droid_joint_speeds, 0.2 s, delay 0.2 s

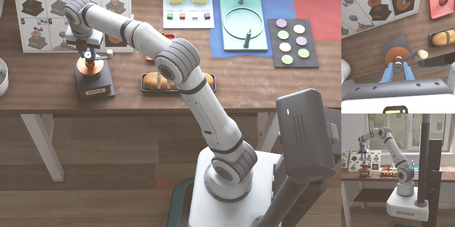R joints 28 30 74 0 76 -117, 591 -283 190, -1 0 -100, -100 2 1, 27. Torso joints 355. Base. Camera 185 652 1533, 6 -49 -87, -99 -16 2

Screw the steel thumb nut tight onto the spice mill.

[0.00, 0.00, 0.00, 0.01, 0.01, 1.83, 1.00, 0.000, 0.000, 0.000, 0.00]
